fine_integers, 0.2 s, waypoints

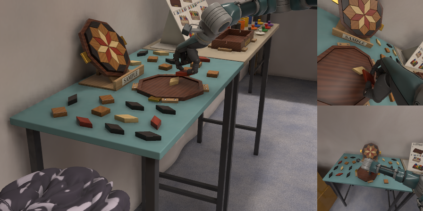R 593 -89 43, 1 2 -100, 89 -46 0, 12, tips 18 28 107, 18 64 108, 6 45 62, -10 42 56, -22 41 51. Base. Camera 158 1147 479, 36 -85 -39, -92 -40 1
59254,-8876,4300,-26707,-16260,-240,1209,1794,2752,10675,1764,6430,10803,638,4493,6222,-982,4187,5636,-2182,4145,5130,0,0,0

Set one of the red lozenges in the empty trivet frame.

59850,-6578,3834,-26258,-16944,-226,0,1748,3130,10397,1883,5718,10480,638,4495,6212,-1074,4255,5564,-2149,4147,5119,0,0,-1
